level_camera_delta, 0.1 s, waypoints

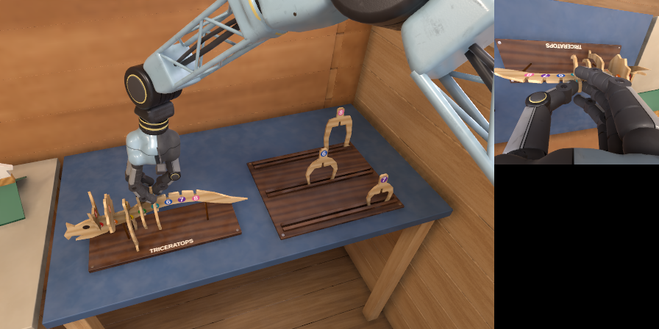R -230 602 570, -18 98 -6, -94 -19 -29, 1, tips 0 -8 175, 30 5 176, 0 16 179, -30 5 176. Camera 778, 0 68 73, 100 1 0

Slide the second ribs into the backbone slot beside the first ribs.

R500500500500501499499i500501500m500499500r500500500
